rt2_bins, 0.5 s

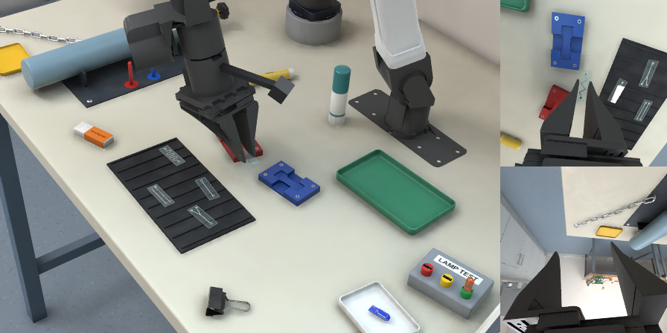R 321 -303 147, 58 4 -81, -28 95 -16, 75. L 338 261 48, -11 23 -97, 99 7 -9, 14. Camera 855 946 747, -47 -61 -64, -81 59 3

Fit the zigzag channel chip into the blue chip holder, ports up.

0 128 128 128 128 128 128 0 97 158 121 126 134 141 212
